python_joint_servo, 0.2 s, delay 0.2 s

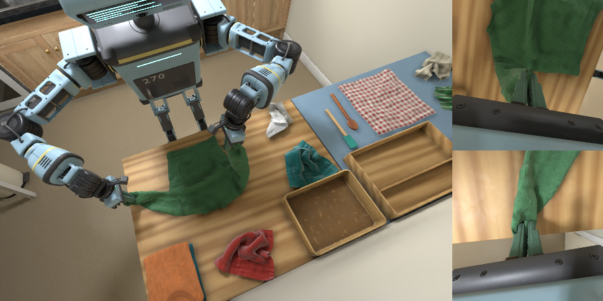R joints 102 61 -92 99 91 -66 -63, 508 -308 866, 9 26 -96, 98 14 12, 4. L joints 110 38 -80 102 92 -83 -28, 514 122 1003, 7 -26 -96, -100 1 -8, 4. Torso joints 435. Base. Camera 888 6 1704, -45 13 -88, 37 93 -5
right.servo_j([1.775, 1.063, -1.610, 1.732, 1.596, -1.144, -1.092])
right.gripper.move(0.004)
left.servo_j([1.925, 0.664, -1.399, 1.774, 1.605, -1.448, -0.487])
left.gripper.move(0.004)
torso.move(0.435)
base.move(0.000, 0.000, 0.000)

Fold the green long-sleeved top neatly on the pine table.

right.servo_j([1.777, 1.064, -1.609, 1.733, 1.597, -1.145, -1.092])
right.gripper.move(0.006)
left.servo_j([1.946, 0.510, -1.411, 1.713, 1.585, -1.445, -0.393])
left.gripper.move(0.001)
